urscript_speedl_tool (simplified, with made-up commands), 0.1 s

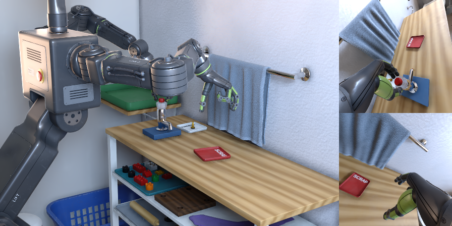R 159 456 1653, -1 100 1, 97 1 26, 92, tips 15 -7 124, 24 101 125, 6 101 125, -10 40 66, -21 39 60. L -33 522 2040, 0 100 1, -95 -1 30, 32, tips 15 -23 125, 24 -70 125, 7 -71 125, -10 -41 66, -21 -39 59. Base. Camera 681, 0 28 96, 100 0 0

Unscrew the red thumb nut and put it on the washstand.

right: speedl(in_tool([0.000, 0.000, 0.000, 0.00, 0.00, 0.00]), a=5)
right: rq_move(10)
right: set_thumb([0.000, 0.000, 0.000])
right: set_index([0.000, 0.000, 0.000])
right: set_middle([0.000, 0.000, 0.000])
right: set_ring([0.000, 0.000, 0.000])
right: set_little([0.000, 0.000, 0.000])
left: speedl(in_tool([-0.001, 0.004, 0.001, 0.01, 0.01, 1.11]), a=5)
left: rq_move(169)
left: set_thumb([0.000, 0.000, 0.000])
left: set_index([0.000, 0.000, 0.000])
left: set_middle([0.000, 0.000, 0.000])
left: set_ring([0.000, 0.000, 0.000])
left: set_little([0.000, 0.000, 0.000])
set_base([0.000, 0.000, 0.00])
